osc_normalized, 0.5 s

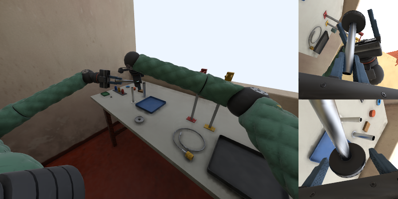R 666 464 1068, 58 33 -75, 51 56 65, 90. L 559 526 1096, 41 -91 -10, 25 0 97, 19. Camera 137 56 1289, 76 45 -47, 52 -86 0

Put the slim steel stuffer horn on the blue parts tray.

[-0.188, -0.147, 0.269, 0.000, 0.000, 0.001, -0.63, 0.147, -0.033, -0.073, 0.163, 0.269, 0.003, 0.99]
